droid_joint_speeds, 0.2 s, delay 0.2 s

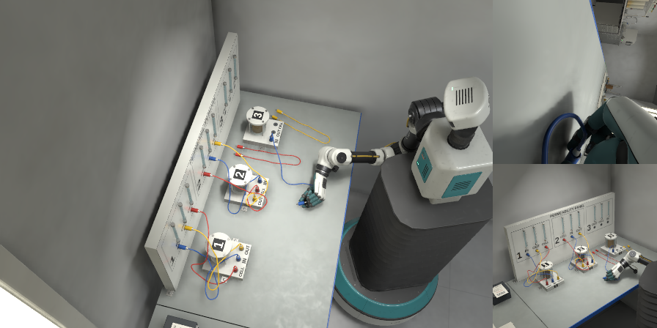R joints -5 7 118 57 -69 -121, 442 -111 11, 80 19 -57, -23 97 0, 4, tips 15 33 124, 16 60 126, 6 44 74, -10 40 66, -22 39 60. Torso joints 312. Base. Camera 784 758 1762, -6 -53 -85, -99 14 -1

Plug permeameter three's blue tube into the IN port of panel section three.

[0.00, 0.00, 0.00, 0.00, 0.00, 0.00, 1.00, 0.015, 0.102, -0.043, 0.020, -0.100, -0.049, 0.001, 0.002, -0.013, 0.000, 0.000, -0.013, 0.002, 0.000, -0.013, 0.000, 0.000, 0.000, 0.00]
